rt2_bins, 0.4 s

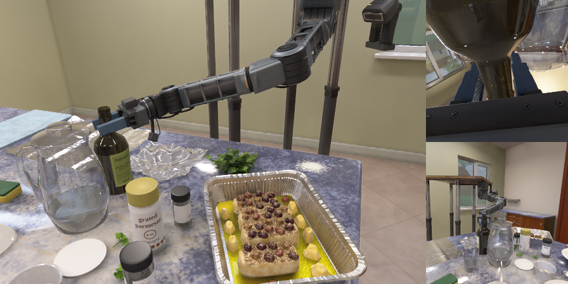R 578 -801 203, 32 -94 -14, 95 33 -1, 42. Camera 1432 -697 528, -88 22 -43, 25 97 -4

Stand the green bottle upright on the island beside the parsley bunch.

0 138 137 174 120 149 127 169
